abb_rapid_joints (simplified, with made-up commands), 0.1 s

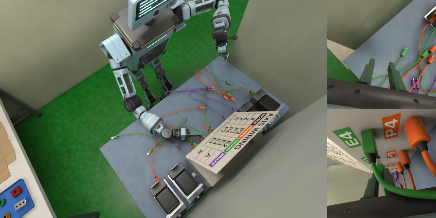R joints 66 19 -29 53 125 -40 -3, 729 -151 98, 65 76 -1, -1 -1 -100, 14. L joints 125 73 -103 129 67 -88 91, 448 378 172, 34 24 -91, 58 -82 0, 31. Torso joints 440. Base. Camera 894 -494 1198, -37 23 -90, 64 76 -7
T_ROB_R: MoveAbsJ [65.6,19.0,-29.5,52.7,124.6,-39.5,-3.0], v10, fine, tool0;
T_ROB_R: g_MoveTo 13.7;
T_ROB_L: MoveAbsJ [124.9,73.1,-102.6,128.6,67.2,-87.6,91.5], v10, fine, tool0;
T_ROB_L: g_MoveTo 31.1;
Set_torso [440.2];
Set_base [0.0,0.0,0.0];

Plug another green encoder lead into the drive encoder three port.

T_ROB_R: MoveAbsJ [66.6,17.8,-28.5,49.7,125.3,-41.0,-4.5], v150, fine, tool0;
T_ROB_R: g_MoveTo 0.0;
Set_base [0.1,-0.2,0.0];
